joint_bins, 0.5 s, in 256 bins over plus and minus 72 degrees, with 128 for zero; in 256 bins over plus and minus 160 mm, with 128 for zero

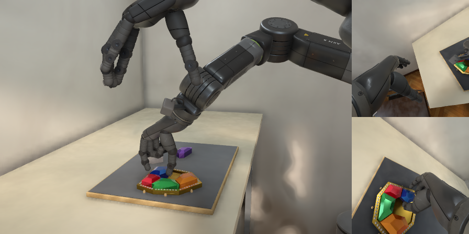R joints 125 30 -123 93 69 -66 94, 634 -185 38, 0 0 -100, 91 -41 0, 29, tips 15 16 124, 15 78 126, 6 44 74, -10 41 65, -21 39 59. L joints 122 23 -74 85 73 -98 59, 585 69 277, 0 0 -100, -100 0 0, 96, tips 15 12 123, 21 -106 124, 4 -106 125, -13 -107 122, -28 -104 102. Torso joints 147. Camera 493 525 321, 13 -97 -22, -99 -13 -1

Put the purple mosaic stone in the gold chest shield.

135 141 127 135 131 130 116 78 128 128 128 128 128 128 128 128 128 128 127 129 128 128 128 128 128 128 128 128 128 128 255 128 128 128 128 128 128 128 128 128 128 128 128 128 128 128 129
